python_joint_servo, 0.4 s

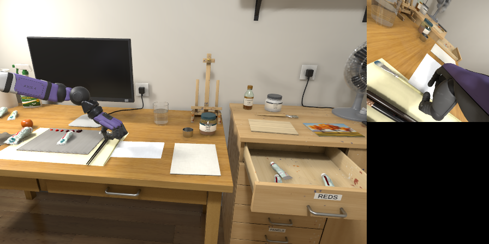R joints -60 20 55 46 -41 17, 393 374 92, 4 0 -100, 100 3 4, 3, tips 18 32 103, 18 62 104, 6 36 86, -8 31 78, -18 32 70. Torso joints 459. Base. Camera 765 -503 545, -9 93 -37, 100 10 2
arm.servo_j([-1.045, 0.344, 0.956, 0.794, -0.713, 0.301])
arm.gripper.move(0.003)
arm.move_thumb(0.018, 0.032, 0.103)
arm.move_index(0.018, 0.062, 0.104)
arm.move_middle(0.006, 0.036, 0.086)
arm.move_ring(-0.008, 0.031, 0.078)
arm.move_little(-0.018, 0.032, 0.070)
torso.move(0.459)
base.move(0.000, 0.000, 0.000)

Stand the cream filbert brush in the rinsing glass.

arm.servo_j([-1.010, 0.375, 0.823, 0.670, -0.657, 0.388])
arm.move_thumb(0.018, 0.032, 0.104)
arm.move_index(0.018, 0.064, 0.105)
arm.move_middle(0.006, 0.037, 0.086)
arm.move_ring(-0.009, 0.031, 0.077)
arm.move_little(-0.017, 0.032, 0.070)
